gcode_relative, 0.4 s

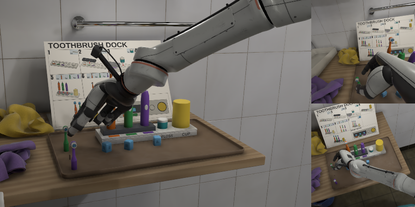R 671 280 876, 33 57 -75, 86 -50 0, 23, tips 21 35 177, 21 98 178, 9 61 105, -14 57 94, -31 56 84. Camera -197 671 1190, 77 -58 -26, -60 -80 3

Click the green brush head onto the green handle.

G91 G1 X6.1 Y11.2 Z-28.7
